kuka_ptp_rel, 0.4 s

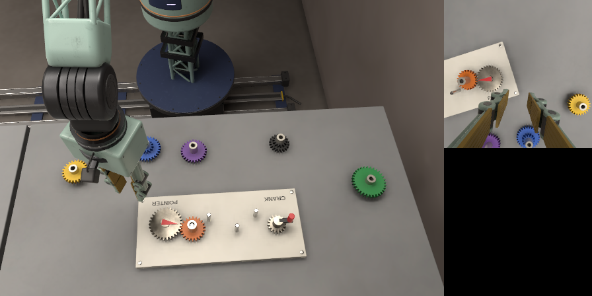R joints -11 49 83 0 48 20, 917 168 111, 1 1 -100, -17 -99 -1, 44. Torso joints 151. Base. Camera 1216 437 900, -48 -10 -87, -21 98 1

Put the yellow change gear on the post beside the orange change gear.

PTP_REL {A1 5.98, A2 -2.23, A3 6.41, A4 0.25, A5 -4.24, A6 6.91}
